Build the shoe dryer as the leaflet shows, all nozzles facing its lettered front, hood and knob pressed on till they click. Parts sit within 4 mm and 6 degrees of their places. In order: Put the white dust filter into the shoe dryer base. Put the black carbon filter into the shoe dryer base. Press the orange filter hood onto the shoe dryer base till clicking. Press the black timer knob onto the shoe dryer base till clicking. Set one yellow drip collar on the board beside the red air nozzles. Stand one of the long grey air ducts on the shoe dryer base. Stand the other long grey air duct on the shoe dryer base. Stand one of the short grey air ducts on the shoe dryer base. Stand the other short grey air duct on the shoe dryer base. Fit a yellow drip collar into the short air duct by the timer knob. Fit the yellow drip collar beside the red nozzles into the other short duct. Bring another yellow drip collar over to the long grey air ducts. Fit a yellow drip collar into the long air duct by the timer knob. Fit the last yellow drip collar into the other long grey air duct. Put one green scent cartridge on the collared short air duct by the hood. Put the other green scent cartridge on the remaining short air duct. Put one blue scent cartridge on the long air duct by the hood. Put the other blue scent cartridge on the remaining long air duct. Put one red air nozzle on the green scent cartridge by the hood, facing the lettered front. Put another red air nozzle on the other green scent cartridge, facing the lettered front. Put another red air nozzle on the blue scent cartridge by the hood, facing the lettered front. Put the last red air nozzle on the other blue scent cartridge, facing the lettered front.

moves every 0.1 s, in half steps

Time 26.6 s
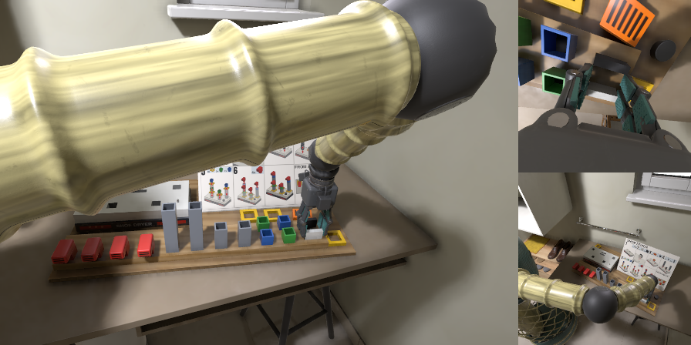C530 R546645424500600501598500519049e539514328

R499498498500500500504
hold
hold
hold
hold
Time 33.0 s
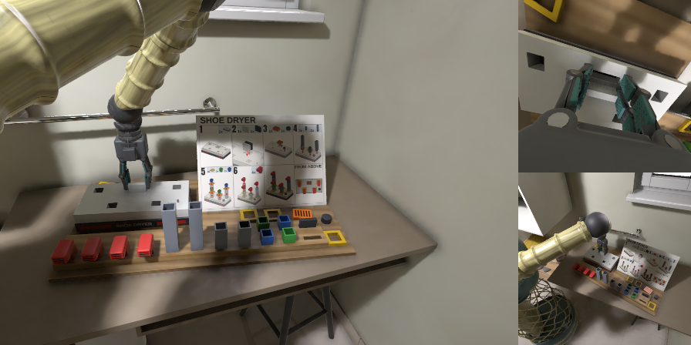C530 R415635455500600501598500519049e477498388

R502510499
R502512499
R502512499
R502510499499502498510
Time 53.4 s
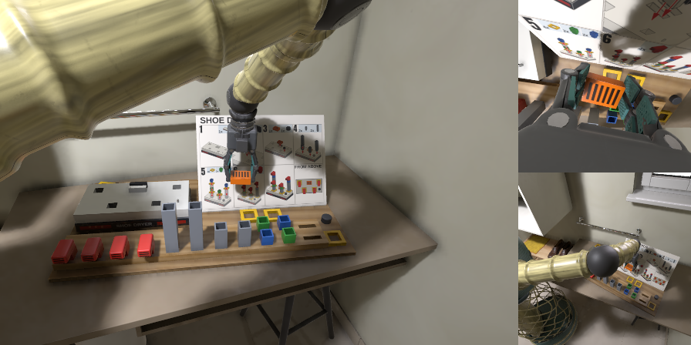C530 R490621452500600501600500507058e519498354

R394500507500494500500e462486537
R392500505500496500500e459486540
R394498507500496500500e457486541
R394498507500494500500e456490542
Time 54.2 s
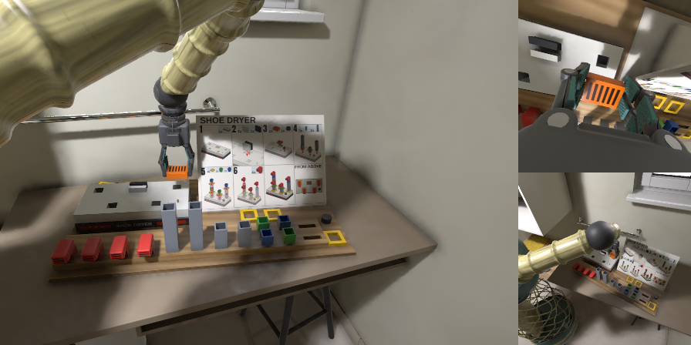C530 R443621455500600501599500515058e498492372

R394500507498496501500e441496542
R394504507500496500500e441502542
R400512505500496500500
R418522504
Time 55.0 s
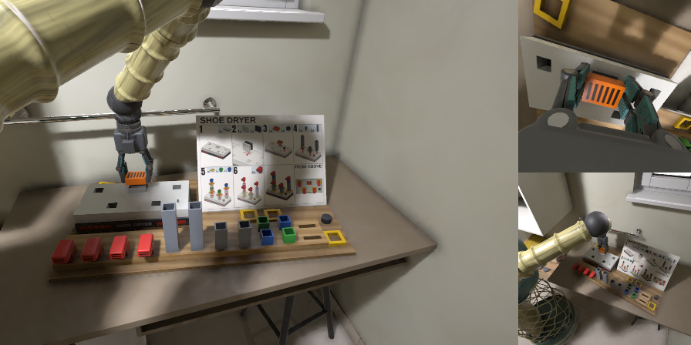C530 R414630457500600501598500518058e478496388

R500510500
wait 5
R500500500
hold
hold
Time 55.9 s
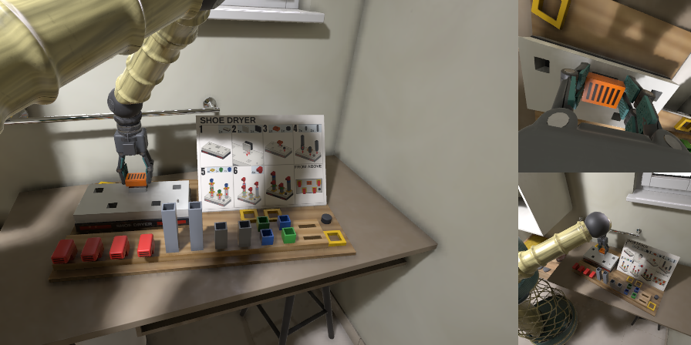C530 R414631457500600501598500518058e478497388

hold
R501502497
R502504496
R501508497
R500510500
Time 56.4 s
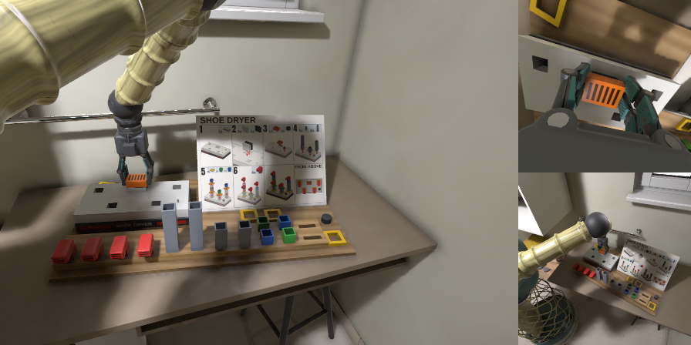C530 R414632456499600501598500518058e478497388

R500510500
R500508500
R499510498
R497510499
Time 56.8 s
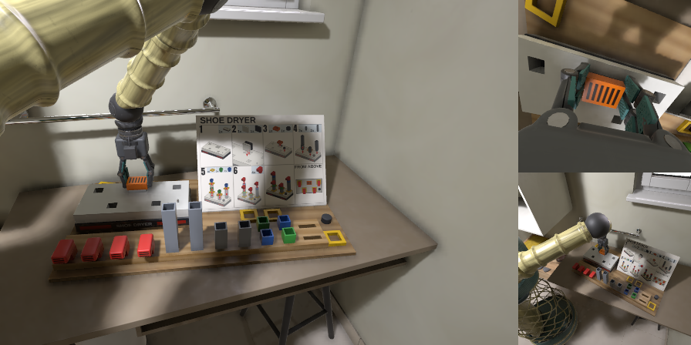C530 R415635456500600501598500518058e477499389

R498510501
R500508500
R500504500
R500498500
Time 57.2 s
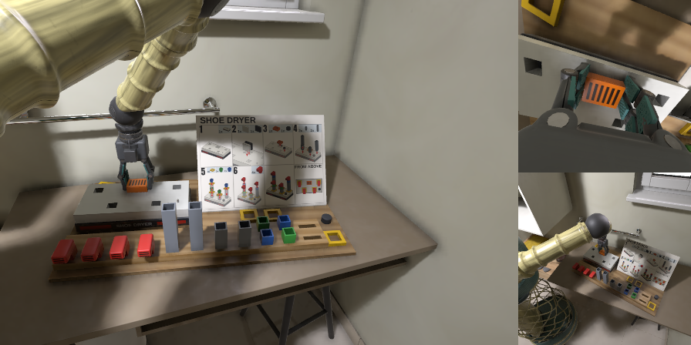C530 R414636456499600501598500518058e477500389

hold
hold
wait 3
R500504500
R500510500
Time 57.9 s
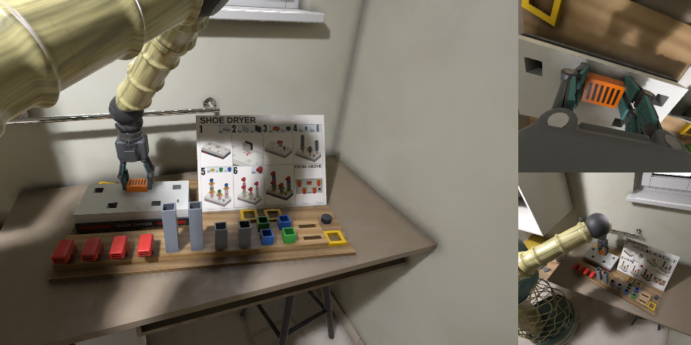C530 R414636456499600501598500518058e477500389

R500512500
R500516500
R500522500
R500526500
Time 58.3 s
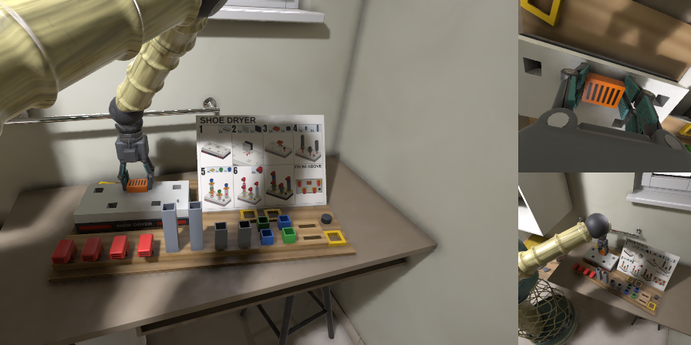C530 R414637456500600501598500518058e476500390

R500530500
R500534500
hold
R503534501
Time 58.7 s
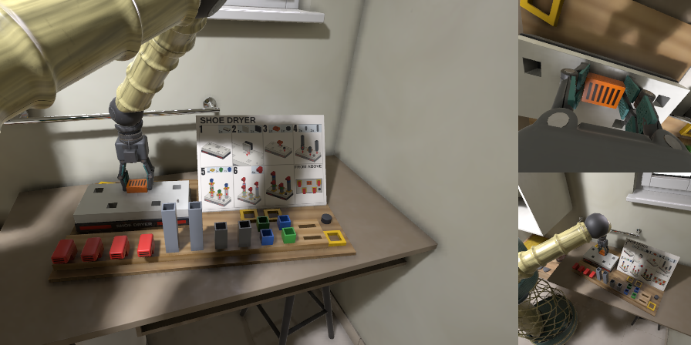C530 R414637456500600501598500518058e476500390

hold
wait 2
R500524500
R500516500
R500508500
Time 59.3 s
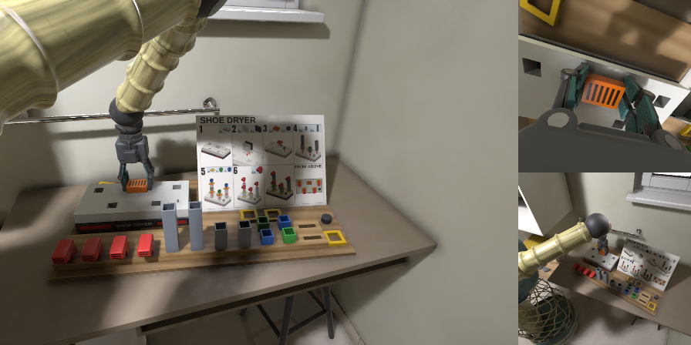C530 R414637456499600501598500518058e476500390

R502502499500500500510
R500502500500500500509
R500500500
hold
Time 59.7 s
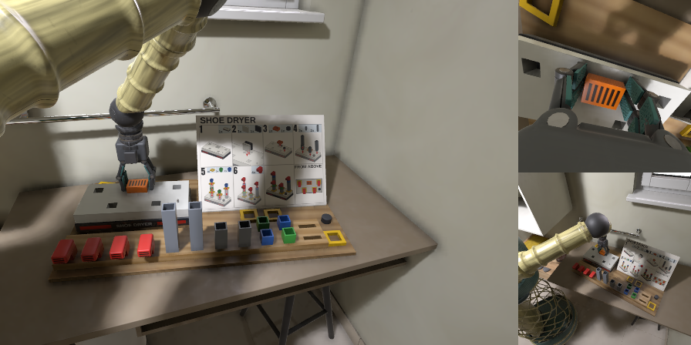C530 R414638456499600501598500518067e476500390

hold
hold
R500484500e508496494
R500464500
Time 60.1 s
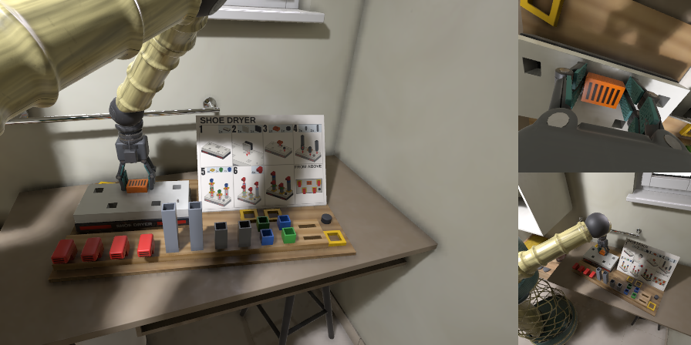C530 R414636456499600501598500518067e477499389

R502440499
R506424498500500500472e518458476
R526414499e534458465
R553418496
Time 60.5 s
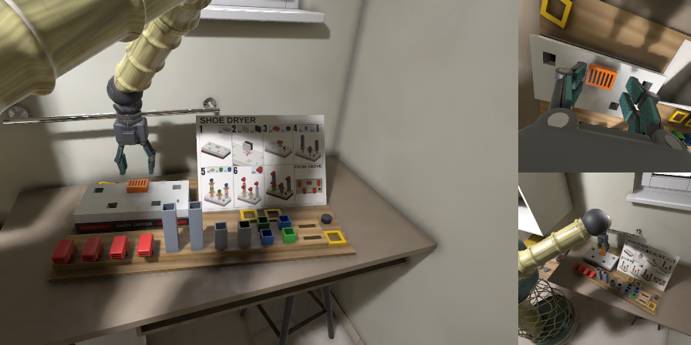C530 R417620456500600501598500518067e481490383

R580440494
R598468492e564488452
R607498491e566506455
R609514494e562516460
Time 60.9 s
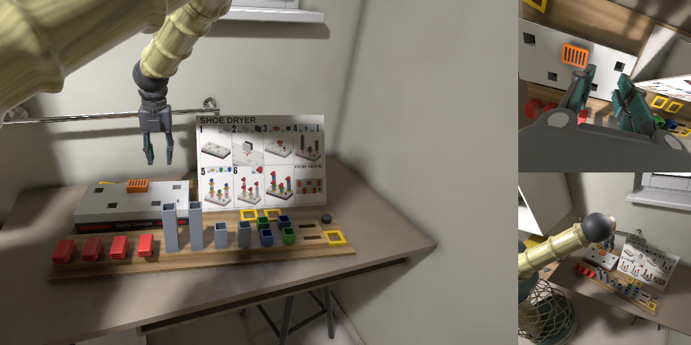C530 R437612454499600501598500518039e495486373

R609522494e559522463
R608522492e555524463
R607522491e550524464
R607524491e549526465
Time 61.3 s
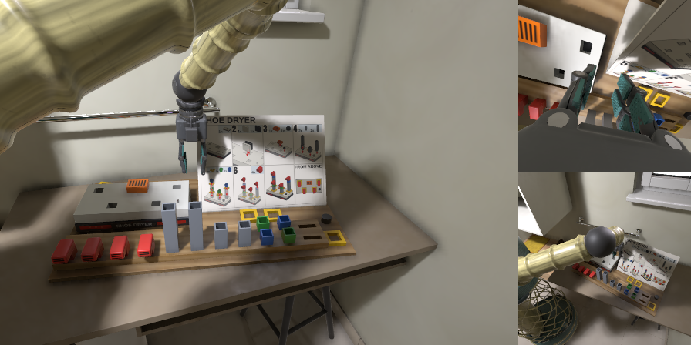C530 R461617453499600501598501518039e507491364

R605524492e546526464
R608524492e544528465
R608522492e541528465
R608522492e538528467
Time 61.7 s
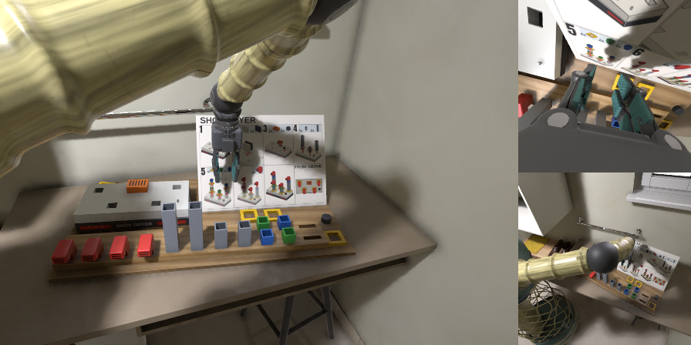C530 R485622451499600501598501518039e518497356

R605524492e535530469
R608522492e533532470
R608522492e530532473
R605522492e527532475
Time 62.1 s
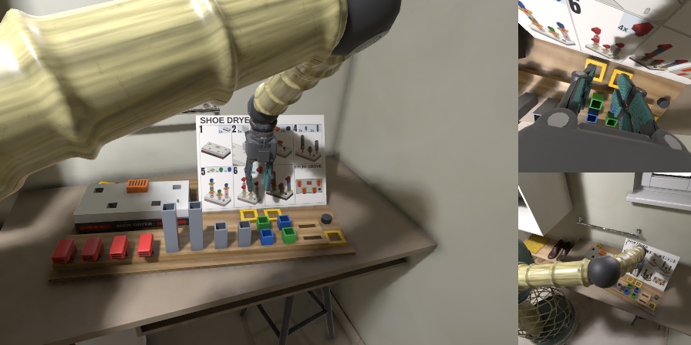C530 R510627450499600501598501518039e525505349

R604522493e524534479
R606522493e521534481
R608524492e519538485
R605524492e517540486
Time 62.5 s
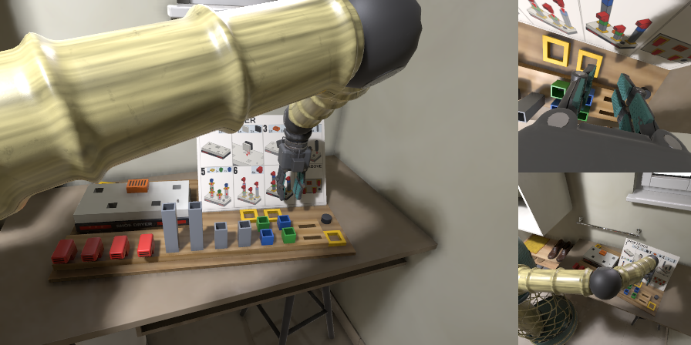C530 R533633448499600501598501518039e530513344

R606522493e513540491
R605524492e508538494
R588528494e505542504
R570530496e503544505
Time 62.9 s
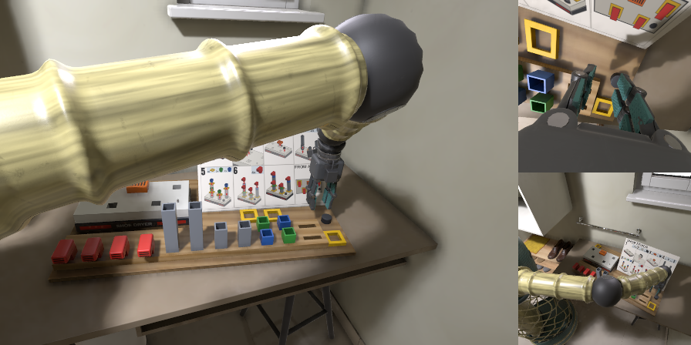C530 R556638446499600501598501518039e532522343

R542532498501498497500
R521532498
R506520501
R498510501
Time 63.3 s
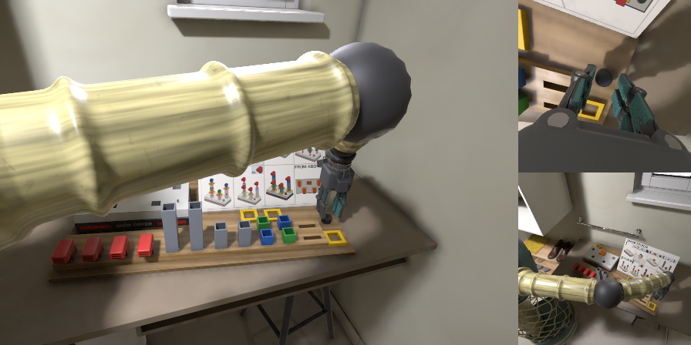C530 R562645446500600501598500519039e532528345

hold
hold
hold
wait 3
R497496499
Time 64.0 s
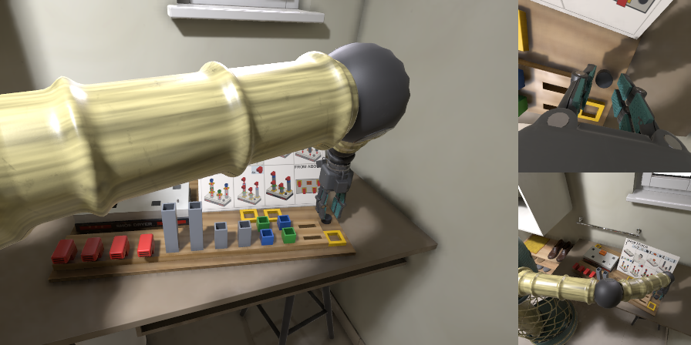C530 R562645446500600501598500519039e532528345

hold
R498498501
hold
hold
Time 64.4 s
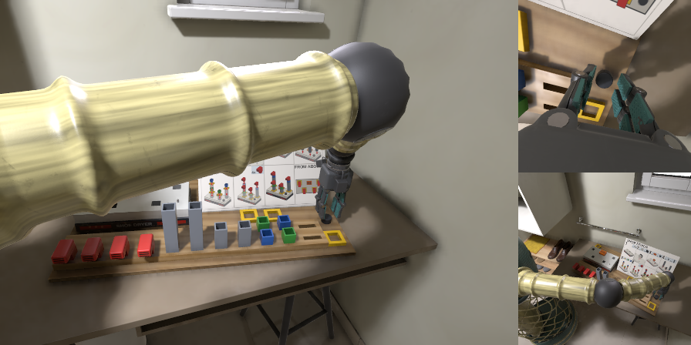C530 R562645446500600501598500519039e532528345

R497508499
R500516500
R500522500
R497524499
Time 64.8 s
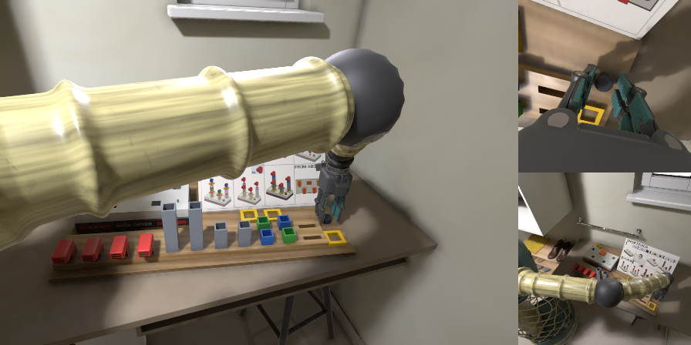C530 R562649446500600501598500519039e531530346

R497520499
R500512500
hold
hold
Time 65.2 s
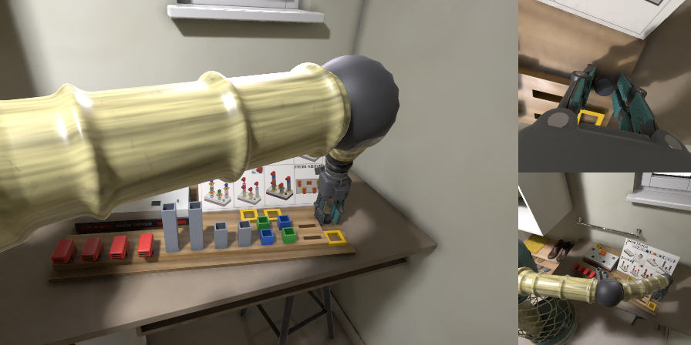C530 R562652446500600501598500519039e531532347

R500500500500500500481
hold
hold
R497498499
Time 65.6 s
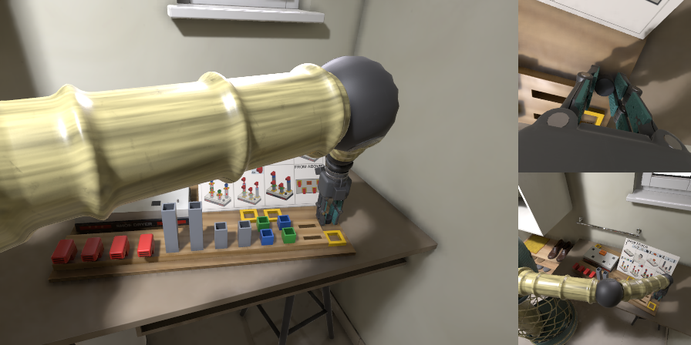C530 R562652446500600501598500519029e530532347

hold
hold
hold
R498482501
R497462499
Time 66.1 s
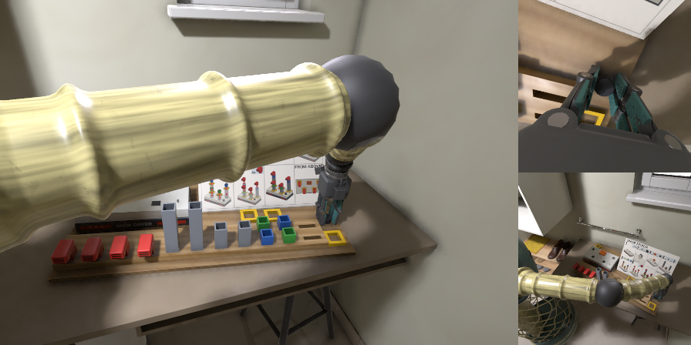C530 R562651446500600501598500519029e531531347

R492434498e510462483
R482416498e511448473
R457410497e508434476
R433418497e504434478
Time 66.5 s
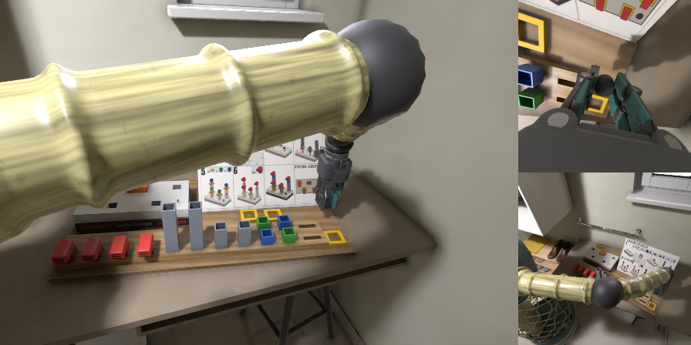C530 R557635446500600502598500519029e533520342

R413438496e500442483
R399458493e494448492
R392478493e492460498
R390488494e489468505
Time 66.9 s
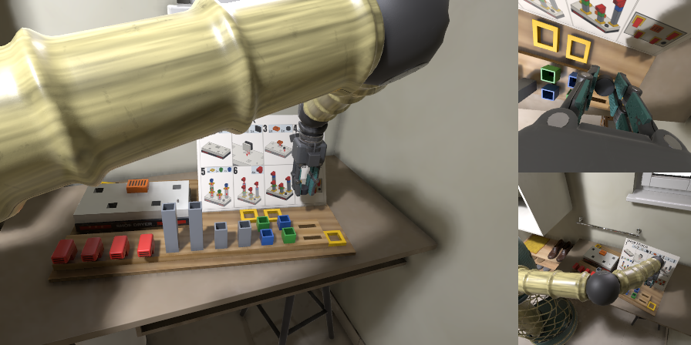C530 R537625445501600502598499519029e532508339

R388494496e486472512
R387494494e482470517
R387496494e480474521
R388496496e478476525
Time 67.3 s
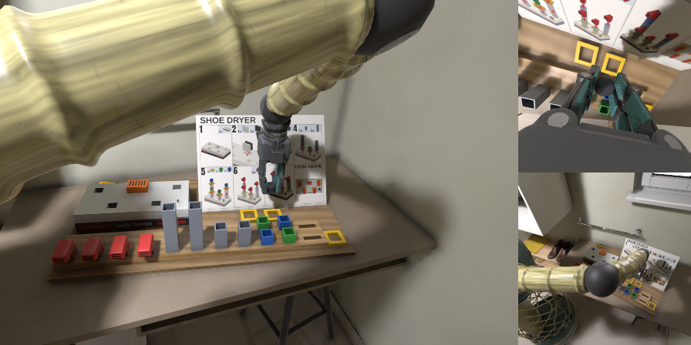C530 R515624443500600501598499519029e528501342

R387496494e474478530
R387496494e469474533
R390494494e467476534
R388494496e466478535
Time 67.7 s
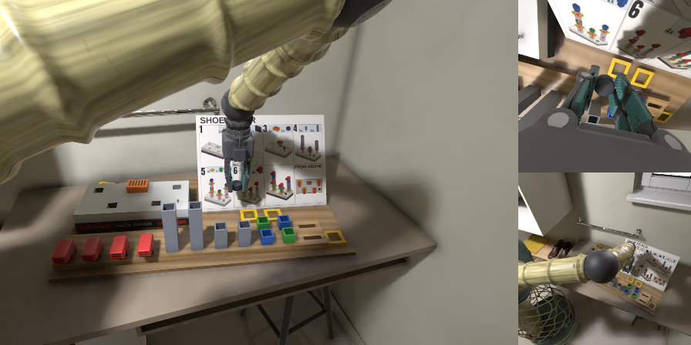C530 R488623442500600501598499519029e522495349

R388496496e462482540
R390498494e459482542
R390502494e455484545
R396510496e454490546
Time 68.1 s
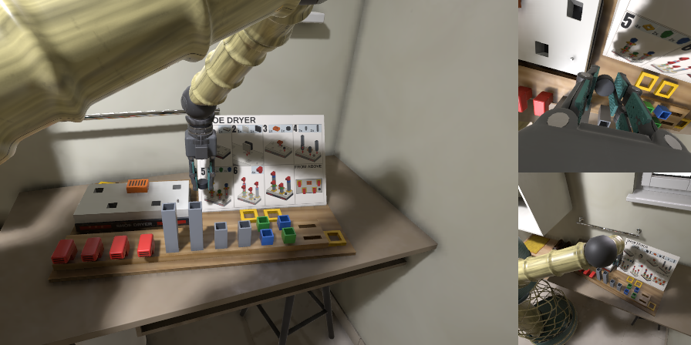C530 R464623441500600501598500519029e512491358

R413524496e456500546
R432536495e466510540
R460538498501502502500e479518529
R483534500
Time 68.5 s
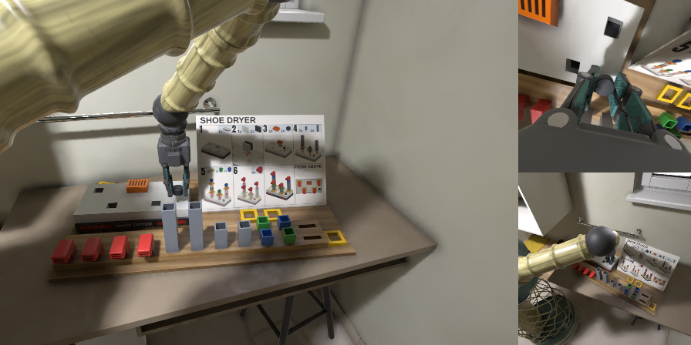C530 R449630440500600501598500518029e504493368

R496520501
R500512500
hold
hold
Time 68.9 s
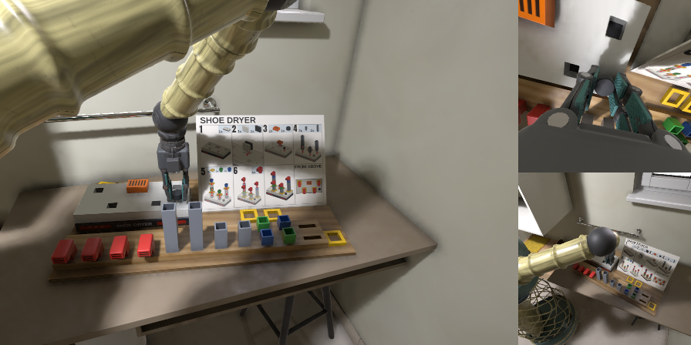C530 R448633440500600501598500518029e504494369

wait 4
R502500499
hold
hold
hold
R497500499
